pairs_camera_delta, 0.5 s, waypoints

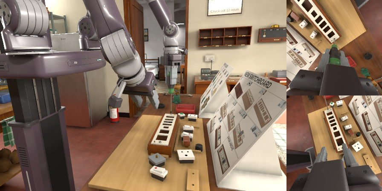R 13 22 573, 30 57 76, 90 9 -42, 47. L 128 -66 842, 3 97 23, -42 -20 89, 30. Base. Camera 363, -3 -97 -24

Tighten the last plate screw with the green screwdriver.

R: position x=+0 y=+0 z=+0 | L: position x=+0 y=-8 z=-2 rotation rx=+0.6 ry=+13.2 rz=+3.4 grip=-10 | base forward=+0 left=+0 turn_left=+0.0
